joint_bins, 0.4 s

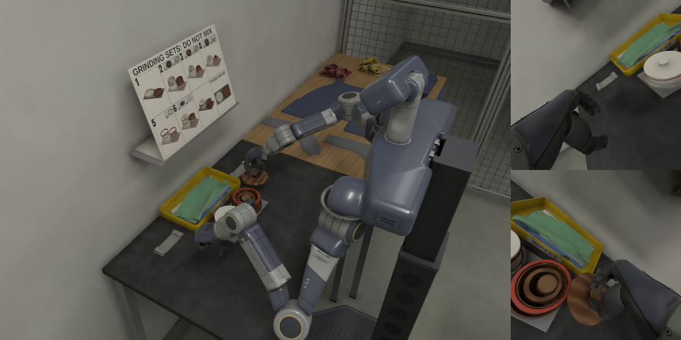R joints 44 79 -100 97 43 -63 67, 549 -158 100, 0 0 -100, 100 -1 0, 15, tips 14 31 124, 23 59 125, 6 62 125, -10 43 56, -22 41 51. L joints 73 40 -67 119 36 -91 16, 449 284 151, 0 0 -100, -100 0 0, 46, tips 15 -16 124, 24 -77 125, 7 -77 125, -10 -40 66, -21 -39 59. Torso joints 603. Base. Camera -92 982 1170, 38 -68 -63, -87 -49 1

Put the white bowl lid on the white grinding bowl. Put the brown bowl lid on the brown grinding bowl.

106 126 130 130 121 112 148 0 128 128 128 128 128 128 128 128 128 128 128 128 128 128 128 128 128 128 128 128 128 128 122 128 128 128 128 128 128 128 128 128 128 128 128 128 128 128 128 128 128 128
